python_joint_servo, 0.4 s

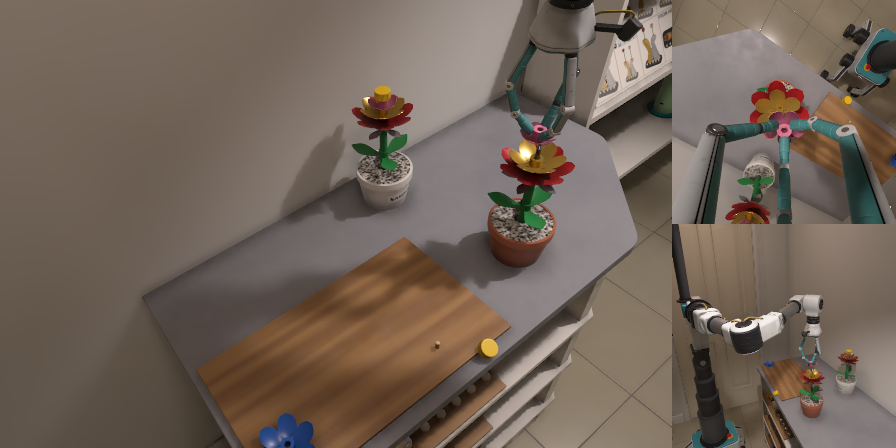R joints 90 81 -80 113 94 -99 -55, 467 -481 1079, 0 0 -100, 6 100 0, 15, tips 0 -14 198, 13 8 199, -11 7 198. Torso joints 422. Base. Camera 153 191 1593, 55 -43 -71, -68 -73 -8
arm.servo_j([1.577, 1.413, -1.398, 1.965, 1.633, -1.726, -0.957])
arm.gripper.move(0.015)
arm.move_thumb(0.000, -0.014, 0.198)
arm.move_index(0.013, 0.008, 0.199)
arm.move_middle(-0.011, 0.007, 0.198)
torso.move(0.422)
base.move(0.000, 0.000, 0.000)

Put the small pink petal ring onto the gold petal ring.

arm.servo_j([1.564, 1.424, -1.401, 1.951, 1.617, -1.716, -0.983])
arm.gripper.move(0.001)
arm.move_thumb(0.000, -0.007, 0.196)
arm.move_index(0.000, 0.001, 0.194)
arm.move_middle(0.001, 0.003, 0.194)
